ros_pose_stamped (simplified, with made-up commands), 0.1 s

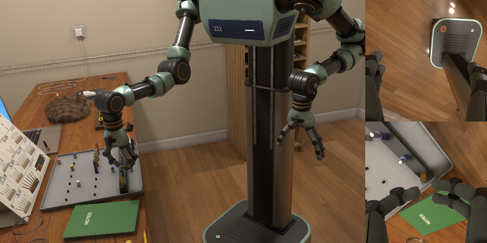R 578 -144 848, 0 0 -100, -26 96 0, 15, tips 0 -17 130, 12 16 131, -12 16 131. L 127 260 841, 0 0 -100, 0 -100 0, 126, tips 0 75 145, 12 -74 147, -12 -74 147. Base. Camera 1107 733 1429, -63 -67 -40, -69 71 -9
right_pose: {position: {x: 0.5779, y: -0.1437, z: 0.8480}, orientation: {x: -0.133, y: 0.991, z: 0.000, w: 0.002}}
right_gripper: {position: 0.0155}
right_thumb: {thumb_x: 0.0000, thumb_y: -0.0168, thumb_z: 0.1297}
right_index: {index_x: 0.0115, index_y: 0.0157, index_z: 0.1307}
right_middle: {middle_x: -0.0115, middle_y: 0.0158, middle_z: 0.1306}
left_pose: {position: {x: 0.1270, y: 0.2602, z: 0.8409}, orientation: {x: 1.000, y: 0.000, z: 0.002, w: 0.001}}
left_gripper: {position: 0.1261}
left_thumb: {thumb_x: 0.0000, thumb_y: 0.0751, thumb_z: 0.1455}
left_index: {index_x: 0.0115, index_y: -0.0741, index_z: 0.1465}
left_middle: {middle_x: -0.0115, middle_y: -0.0741, middle_z: 0.1465}
base: {forward: 0.0000, left: 0.0000, turn_left: 0.000}

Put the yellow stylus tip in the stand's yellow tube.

right_pose: {position: {x: 0.5816, y: -0.1433, z: 0.8451}, orientation: {x: -0.133, y: 0.991, z: 0.001, w: 0.000}}
right_gripper: {position: 0.0157}
right_thumb: {thumb_x: 0.0000, thumb_y: -0.0169, thumb_z: 0.1297}
right_index: {index_x: 0.0115, index_y: 0.0163, index_z: 0.1313}
right_middle: {middle_x: -0.0115, middle_y: 0.0163, middle_z: 0.1309}
left_pose: {position: {x: 0.1308, y: 0.2606, z: 0.8402}, orientation: {x: 1.000, y: 0.000, z: 0.000, w: 0.001}}
base: {forward: 0.0011, left: 0.0001, turn_left: -0.001}
